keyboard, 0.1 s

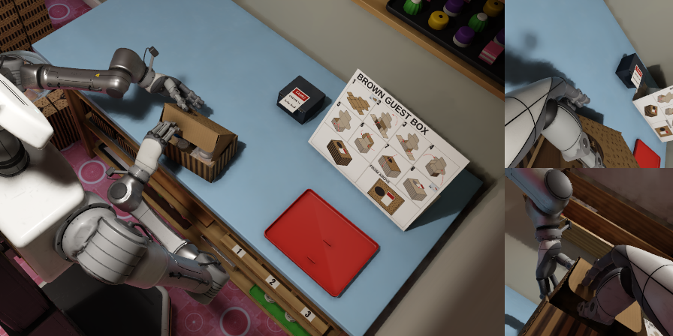R -145 1274 857, 49 39 78, 20 -92 33, 29, tips 15 28 134, 25 73 136, 7 75 135, -12 71 131. L -80 1266 958, 76 25 -60, -28 -71 -65, 104, tips 9 10 133, 25 -110 136, 6 -113 135, -12 -112 132. Base. Camera 2213, 7 86 50, 100 -8 0

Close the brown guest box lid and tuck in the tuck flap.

R> a2 f5 s4 k3 j2 middle 0 -3 1 L> a2 f2 s2 i2 e1 l2
